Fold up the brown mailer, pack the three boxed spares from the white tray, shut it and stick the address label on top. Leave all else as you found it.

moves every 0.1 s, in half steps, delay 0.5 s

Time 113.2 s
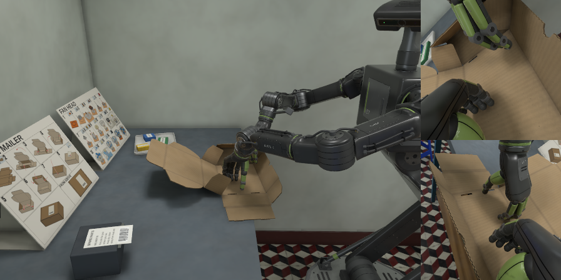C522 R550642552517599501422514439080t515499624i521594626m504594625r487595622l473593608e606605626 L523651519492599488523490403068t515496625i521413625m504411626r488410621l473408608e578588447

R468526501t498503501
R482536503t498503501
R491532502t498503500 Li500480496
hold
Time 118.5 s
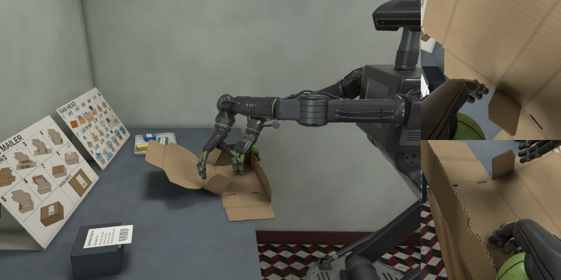C522 R537650551513599500421510439081t516498624i521594626m505593624r487589622l473589609e602607621 L509630504537584459593465512096t515519620i521388621m504388622r488387618l472390598e573572480

L532500503500500500500
Rt499507501i500499500 L532498503m502502501
Rt499512501i500497500m500498501 L533500501500500500500i498502501
Rt499518501i499493500m500496501 L533504501m503502501
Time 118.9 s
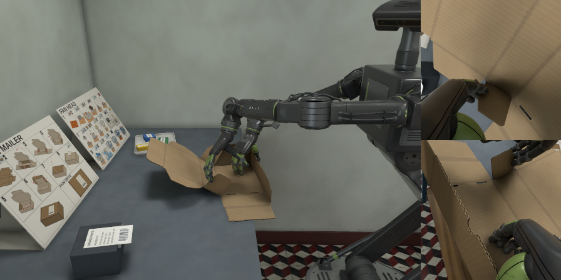C522 R537650551513599499421510439082t517496624i521594626m504593624r487589622l473589609e602607620 L515633504537584459593465512096t515519620i522387620m503386621r488387618l472390598e573571474

Rt499516501 L530510502500498500500i498503502
Rt498508501i500498500m500497501 L530514502i497504502
Rt498501500i500502500m500498501 L530518502498500499500m504501501
Rt498498500i500504500 L529522502i497505501m504501500e500502494
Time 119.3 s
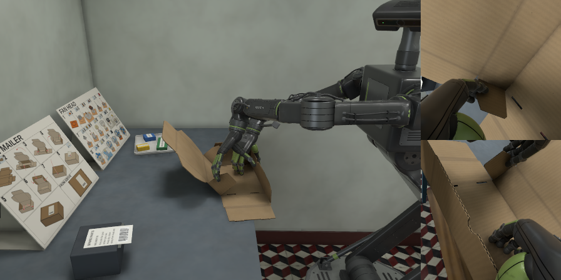C522 R537650551513599499421510439080t517498624i521593626m504593624r487589622l473589609e602607621 L522633505536584459593466512096t515519620i522386620m502387622r488387618l472390598e573570468

Rt498497500i500504500m500498502 L525526501500500500500m505500500
Rt498498501i500503500 L518528501499500512500i497505501
Rt498498500i500502500m500499502 L512530501495500524500m506497500
L510530501496500528500m507496499
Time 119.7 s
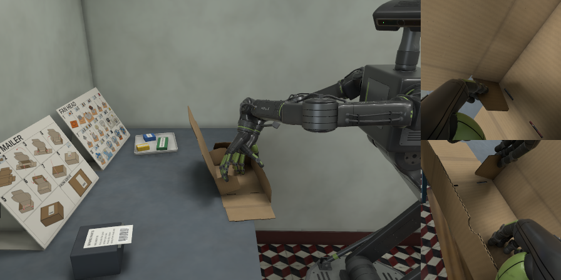C522 R538650551513599499421510439071t517505625i521588626m504594624r487589622l473589609e602607621 L528634506534585459594469512096t515519620i522386621m502389622r488387618l472390598e573570464

Rt499503500 L508528500496500528500m507496499
Rt499504501 L506520500498500516500i496504502m508497499
Rt499503501 L502512501m508498499
Rt499502501 Li495505502
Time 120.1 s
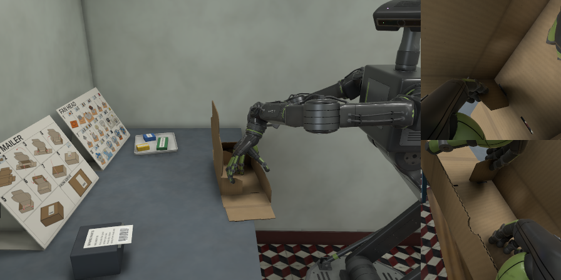C522 R538650551513599500421510439080t516498625i521592626m504594624r487589622l473589609e602607621 L532638507523588457597481513096t515518620i522388620m501391623r487387618l472390598e573570462

Lt501499500m508500500
R505514504t499509501i500497500m500498501 Lm509500500
R510480507500498494500t499522500i500491500m500494501 Li494505501
R516438509498494499500t500535498i500484500m500489501
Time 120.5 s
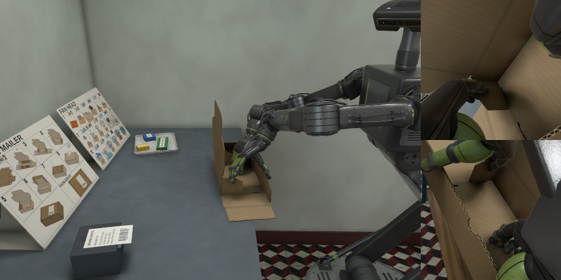C522 R538650551513599500421510439080t516498625i521593626m505594624r487589622l473589609e602607621 L533641507509589456599497514096t514519620i522388621m502387622r488387618l472390598e573572462

R515402513493490509500t502536494i500481499m500487500r500497500l499499500 Lm510500500
R515396519489486516500t502531490i500480496m500485498r500496500l499497500
R505408533488484521500t498477500i500507499m499500500
R497426539488484521500i500514501l499501499 Li493504501m511500500
R497460524492490512500t498470504 Li493505501
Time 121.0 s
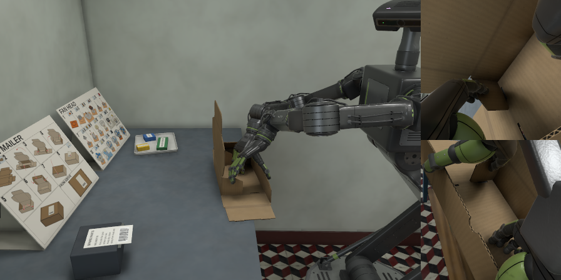C522 R539647552514599499422510438062t516512625i521587626m504590625r487589622l473589609e603605623 L533641507509589456599497514096t515518620i522389621m502387622r488387618l472390598e573572462

R500488506 Lm511501500
Rt500499500 Li492505501
R501498496500500500500 L501498498500500500500m512502500
hold
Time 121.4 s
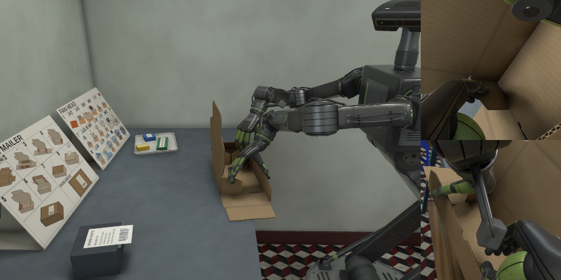C522 R540626558500600492429495430035t516528622i521575625m504580625r487586622l473583611e608599632 L533641507509589456599497514096t515518620i523388621m502387622r488387618l472390598e573572462

R502498499 Li491505501
Lt500499500m511502500
Li490505501
R501496502499500502500
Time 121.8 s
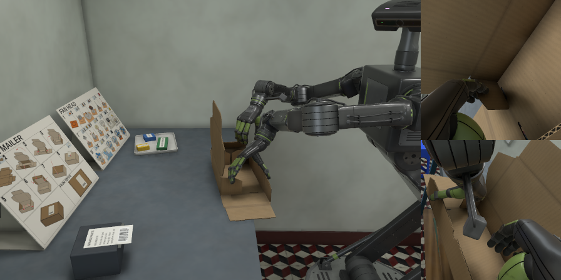C522 R539623560497599490431491428060t515509624i521584626m504584625r487585622l473583611e608599633 L533641507509589456599497514096t515518620i523388620m503387622r488387618l472390598e573572462

R494480527493494510500 L504504495499502496500i489505501
R485460554486486521500 L504508495498502493500
R476462562480486526500 L504510495496502493500t499500500
R472476554478486525500 Li489505501
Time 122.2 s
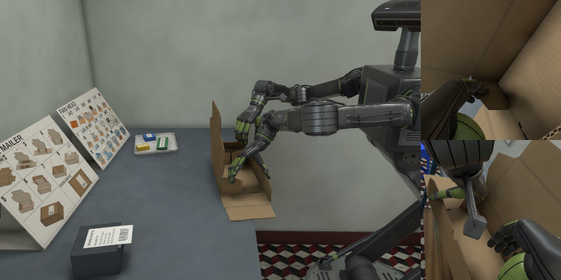C522 R539623560497599490431491428060t515509624i521584626m504584625r487585622l473583611e609599633 L533641507508590456599498514096t516518620i523388621m504387622r488387618l472390598e573572462

R470490541477486523500 L503510497i488506501
R468496531477486523500
R468502526477488523500 Li488506501
R466504526476488520500
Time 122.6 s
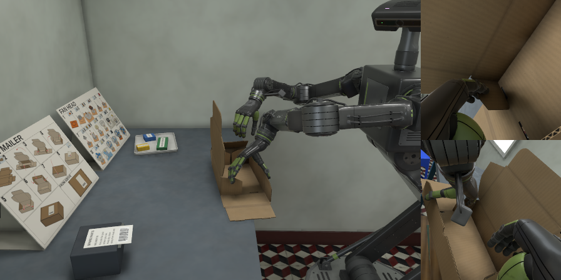C522 R536617569485597480439475425060t515509624i521584626m504584625r487585622l473583611e615598639 L533641507509589456599496513096t516518619i523388621m504387622r488387618l472390598e573572462

R468508526476488520500 Li488506501
R468514524477488523500 Lm513503501
R475532522477490523500 Li487507501
R480550519475490522500 Lt500500501m513504501
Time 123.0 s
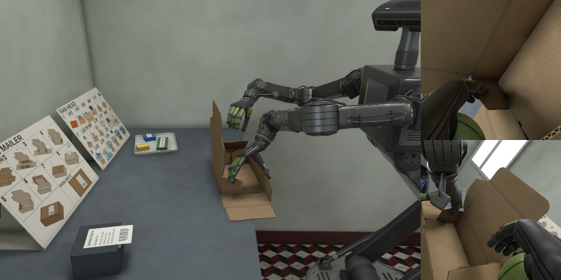C522 R529615576473588461453452426060t515509624i521584626m504584625r487585622l473583611e619604638 L533641507509589456599497513096t515518619i522388621m503387622r488387618l472390598e573572462

R489574516476490520500
R497588512480492519500
R500562506488496511500
R502522501 Lt501497501m514505500
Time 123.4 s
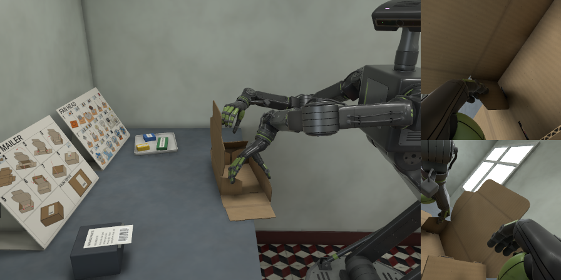C522 R521619582464574443469432433060t515509624i521584626m504584625r487585622l473583611e617612631 L533641507509589456599497513096t515518619i522388621m503387622r488387618l472390598e573572462

Lt501496501i486507501
R501498498502500501500 Lt501496501
R501498498
hold
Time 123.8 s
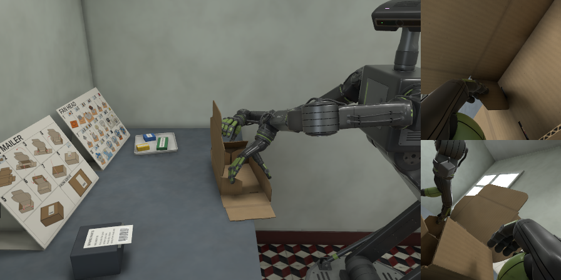C522 R520635584459558430482419444060t515509624i521584626m504584625r487585622l473583611e613620620 L533641507509589456599497513096t514521619i522388621m503387622r488387618l472390598e573572462

Lm515504500
hold
R499498487499496502500 Li485507500
R495500465503490505500
R493500450506486508500
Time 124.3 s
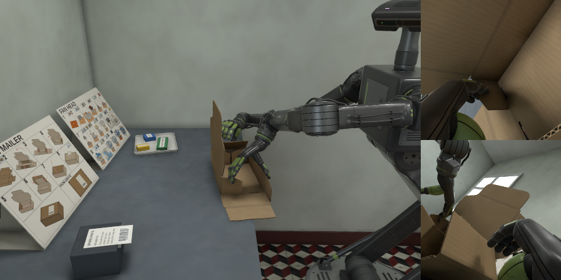C522 R520635584459559430482420443060t515509624i521584626m504584625r487585622l473583611e613620620 L533641507509589456599497513096t515518620i522388621m503388622r488387618l472390598e573572462

R495496451509482511500
R498492456515480515500e465476484 Lm516505500
R499492460518480516500e470474489
R500492465518482516500t500501501 Li484508500
R501494467521482514500
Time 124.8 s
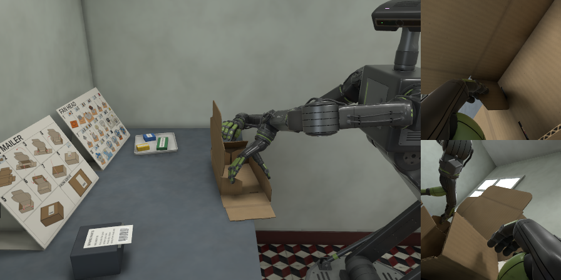C522 R519635579461558429487420441060t515509624i521584626m504584625r487585622l473583611e609619617 L533641507509589456599497513096t515518620i522388621m503388622r488387618l472390598e573572461

R500496469521482514500 Lt501500500
R500498469521484514500 Li484508501m517504501
R501500475518488511500
R502498486509494507500t500503500
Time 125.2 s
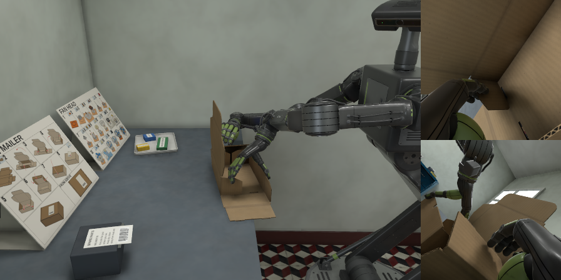C522 R519634570465562430505427432061t515508624i521584626m504584625r487585622l473583611e603615614 L533641507509589456599497513096t515518620i522388621m503388622r488387618l472390598e573572462

Rt500505500
Li483508500
Rt501507500
R500500492504500501500t500501500i500490500m500489500r500490500l499497498 Lt499500500i483508501m518505500
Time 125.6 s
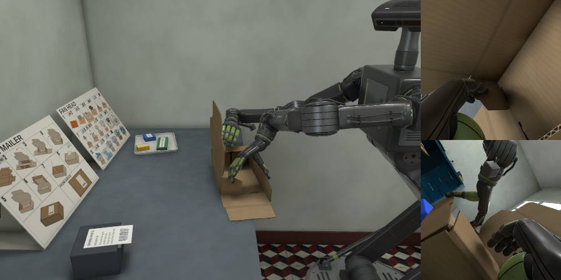C522 R518634565466569436521439423062t515507625i521584626m504584625r487585622l473583611e599611612 L533641507509589456599497513096t515518620i522388620m503387622r488387618l472390598e573572462

R497504489517504505500t500499500i500489500m500488500r500488500l499496498
R495506488527510508500i500489500m500488500r500488500l499495498 Lm518506500
R494508490529512508500t500505500i500500499m500502500r500495500l500495499
R495510496528512510500t500511500i500501500m500503500 Li482508500
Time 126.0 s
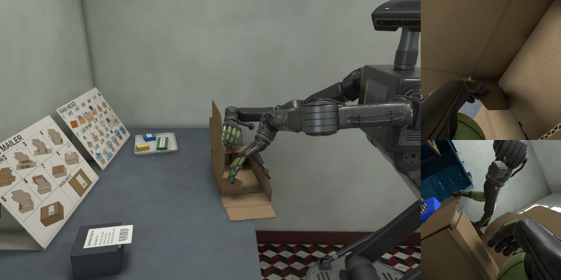C522 R518634564466570438523442422063t515506625i521584626m504584625r487585622l473583611e599611612 L533641507509589456599497513096t516518620i522388621m503387622r488387618l472390598e573572462

R496510499528514510500t500512500i500499500m500501500r500498500l500495500
R496508499528514510500t500508500i500496500 Li482508499m519506499
R496506499528514510500t500506500i500492499m501496500r500496500l500495500e509490521
R496504499528516510500t499506500i500492499m500496500r500496500l500495500
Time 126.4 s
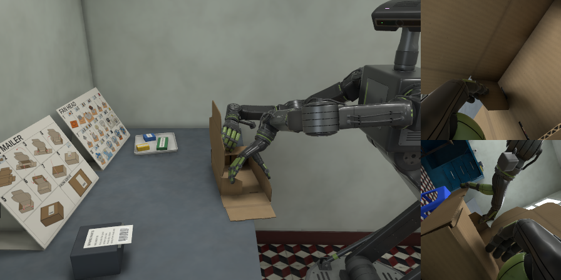C522 R517636563459578453521458412052t515505625i521574625m504572625r487572622l472578609e601611615 L533641507509589456599497513096t515518620i522389621m503388622r488387618l472390598e573572461

R499500496526516510500t499505499i500493499m500496499r500495500l500495500
R499502496521514512500t500505499i500495499 Lm519505500
R495512496518510518500m500498500
R492526500512504522500
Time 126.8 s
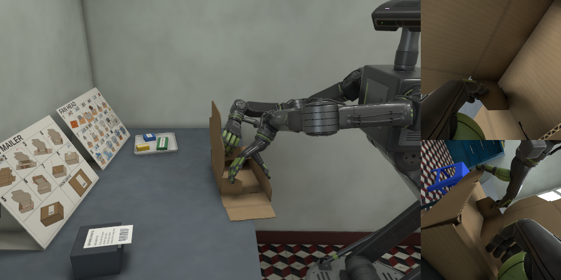C522 R515639564449583475513479403043t516515625i521573625m504573625r488570622l473572609e604611620 L533641507509589456599497513096t515518620i522388621m503388622r488387618l472390598e573572462

R488538505507496525500
R487544509504492522500 Li481509501
R491540510 Lm519506501
hold
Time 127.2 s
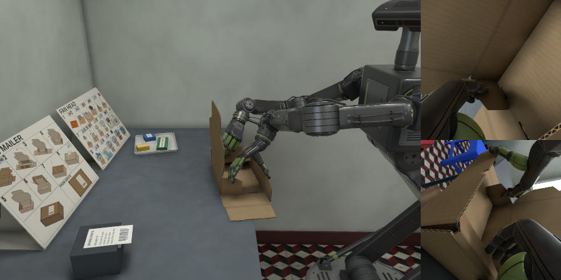C522 R514639564439579495504496400036t516519624i520571625m504569624r488565622l473568609e606610623 L533641507509589456599497513096t515518620i522388620m503388622r488387618l472390598e573572462

hold
Li481510500
R497524510502500494500 Lm518508500
R502510509495494488500 Li482510500m518509500
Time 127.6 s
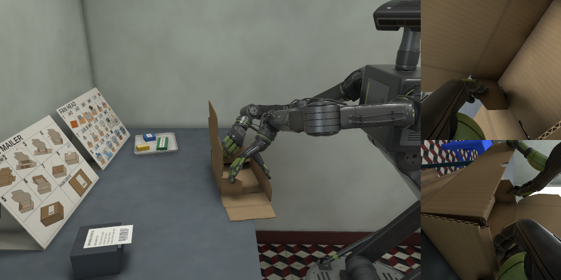C522 R512641563428568492508498400039t515519624i518577625m504569625r488565622l473568609e609614623 L533641506509589456599496513096t515518620i522387621m503386621r488387618l472390598e573572462

R504498507488488482500
R509486505483484481500 Li482510500
R512480503478482483500t500503500 Lt501500500
R510482503477482485500t501506499i501492499m500498499r500498500l500498500
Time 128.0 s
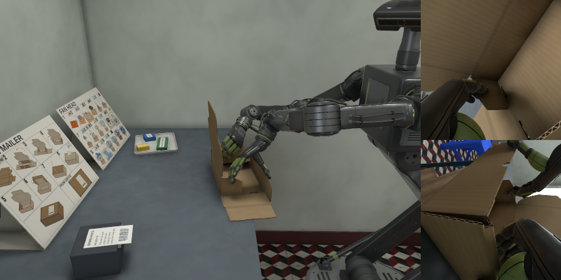C522 R512641563428569491509496400039t515519624i518577625m504569625r488565622l473568609e609614623 L533641506509589456599497513096t515518620i522388621m503386622r488387618l472390598e573572462

R506486500475482487500t501509499m500497500l500497500 Li482509501
R505488497475482487500t501511498i500496500r500497500 Lm519505501
R506490493478486490500i500494500m500497500l500498500 Lt501497501i492501500m508501500r500504502l500504503
R505492491489492495500t500512498i500494499m500497499r500498500l500498500 Lt501493502i497502500m503501500
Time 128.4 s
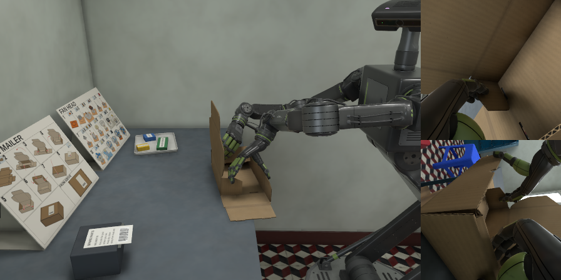C522 R514639564439575474518481403036t515519624i520571625m504568625r488565622l473568609e607613621 L532641507508589456599497513096t514518619i522389621m503389622r488387618l472390598e573572462

Rt500514498i500493499m500496499r500498500l500497500 Li499501500m502501500
Rt501515497r500498500 Lt501495502m502502501r500502501
Rt501516497i500494499m500497500r500498500l500498500 Lt501496502i499503501
Rt502517497i500493498m500497500r500498500l500498500 Lm503503501
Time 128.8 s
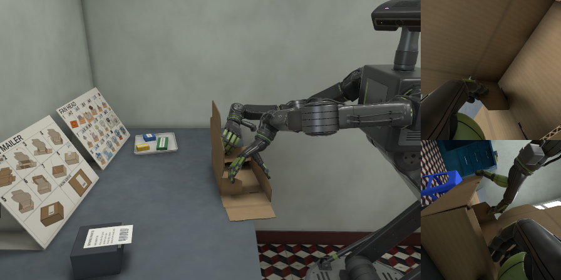C522 R515638564450574454527463411030t516520624i521565625m504565625r488562622l473565609e603612616 L533641507508589456599497513096t514518620i522389621m503388622r488388619l472391599e573571462

R502498492502502501500t502518497i500492498m500497500r500498500
R502500486512508503500t502514497i500493498m500499500 Lt502498501i499502501m504503501
R505502481519514507500t501510498i499495499m500501500 Lt502500500i499501500m504502501
R505504481523516508500t501507499i499497500e518500526 Lt502501500
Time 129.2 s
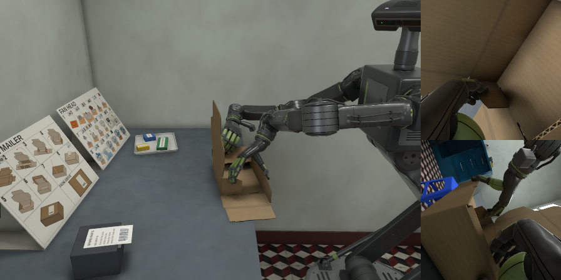C522 R515637564451574453527462412025t515522624i521562625m504561624r488560622l473562609e602612616 L533641507509589455599496513096t514514621i522387620m500387621r488392621l472394601e573572462

R503506482524518509500t501506499i499500500m500502501 Li499500500
R500506485524518509500t501505499i500501500m500502501
R498510487524516509500
R497516489522514510500t500505499 Lt502501499m504502501
